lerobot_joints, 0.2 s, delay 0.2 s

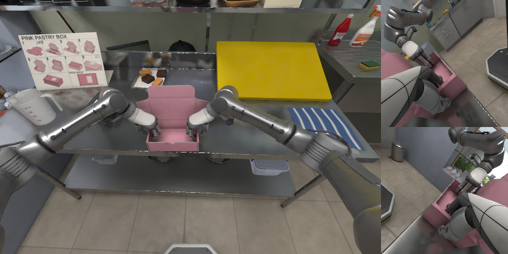R joints 48 33 -51 98 79 -69 -37, 592 -30 882, 1 -1 -100, -11 99 -1, 4, tips 17 39 134, 25 60 135, 6 59 134, -11 47 60. L joints 39 47 -41 101 87 -72 -52, 595 180 881, 5 -1 -100, 10 99 0, 5, tips 17 -42 133, 25 -63 134, 6 -62 133, -11 -47 60. Torso joints 780. Base. Head 0 49. Camera 133 -2 1476, 66 0 -75, 0 -100 0
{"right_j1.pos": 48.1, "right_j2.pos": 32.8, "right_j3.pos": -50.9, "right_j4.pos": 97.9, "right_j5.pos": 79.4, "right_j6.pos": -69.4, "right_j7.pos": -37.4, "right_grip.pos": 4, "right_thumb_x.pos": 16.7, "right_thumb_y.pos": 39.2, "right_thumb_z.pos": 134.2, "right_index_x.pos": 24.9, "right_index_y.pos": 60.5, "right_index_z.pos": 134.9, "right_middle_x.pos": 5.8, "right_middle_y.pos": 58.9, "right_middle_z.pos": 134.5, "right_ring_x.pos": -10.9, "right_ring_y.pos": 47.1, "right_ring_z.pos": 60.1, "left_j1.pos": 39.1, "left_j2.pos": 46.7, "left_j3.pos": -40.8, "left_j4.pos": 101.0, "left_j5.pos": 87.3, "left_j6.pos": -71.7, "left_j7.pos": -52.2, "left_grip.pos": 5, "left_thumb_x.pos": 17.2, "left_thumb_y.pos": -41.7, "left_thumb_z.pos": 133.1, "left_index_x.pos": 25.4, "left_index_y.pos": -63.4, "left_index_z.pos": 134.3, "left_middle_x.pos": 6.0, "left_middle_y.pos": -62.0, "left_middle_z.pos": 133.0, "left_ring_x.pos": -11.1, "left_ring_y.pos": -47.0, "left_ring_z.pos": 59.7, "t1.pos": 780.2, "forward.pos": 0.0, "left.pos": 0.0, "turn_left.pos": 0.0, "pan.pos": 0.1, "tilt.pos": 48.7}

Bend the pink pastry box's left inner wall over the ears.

{"right_j1.pos": 48.1, "right_j2.pos": 32.7, "right_j3.pos": -50.9, "right_j4.pos": 97.6, "right_j5.pos": 79.6, "right_j6.pos": -69.4, "right_j7.pos": -37.6, "right_grip.pos": 0, "right_thumb_x.pos": 23.6, "right_thumb_y.pos": 60.0, "right_thumb_z.pos": 126.1, "right_index_x.pos": 23.4, "right_index_y.pos": 51.8, "right_index_z.pos": 131.7, "right_middle_x.pos": 6.3, "right_middle_y.pos": 53.2, "right_middle_z.pos": 132.1, "right_ring_x.pos": -10.9, "right_ring_y.pos": 46.4, "right_ring_z.pos": 60.9, "left_j1.pos": 39.2, "left_j2.pos": 46.5, "left_j3.pos": -40.8, "left_j4.pos": 100.6, "left_j5.pos": 87.4, "left_j6.pos": -71.8, "left_j7.pos": -52.3, "left_grip.pos": 0, "left_thumb_x.pos": 17.2, "left_thumb_y.pos": -56.7, "left_thumb_z.pos": 127.1, "left_index_x.pos": 24.3, "left_index_y.pos": -56.9, "left_index_z.pos": 132.0, "left_middle_x.pos": 5.8, "left_middle_y.pos": -59.0, "left_middle_z.pos": 131.8, "left_ring_x.pos": -11.0, "left_ring_y.pos": -46.5, "left_ring_z.pos": 60.9, "t1.pos": 780.2, "forward.pos": 20.8, "left.pos": 52.6, "turn_left.pos": -7.4, "pan.pos": 0.2, "tilt.pos": 48.7}
